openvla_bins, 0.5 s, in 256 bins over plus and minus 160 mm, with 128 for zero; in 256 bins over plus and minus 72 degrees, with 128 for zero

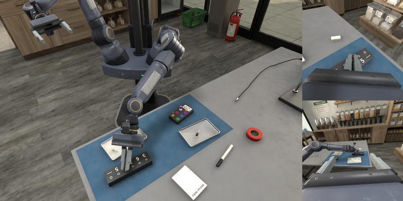R -397 -273 800, 66 63 -40, -74 50 -45, 110. L -95 243 702, -10 98 -15, -99 -8 14, 5. Camera 701, -4 -73 -68

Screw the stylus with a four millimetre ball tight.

129 128 128 128 128 128 255 129 128 127 130 163 159 6
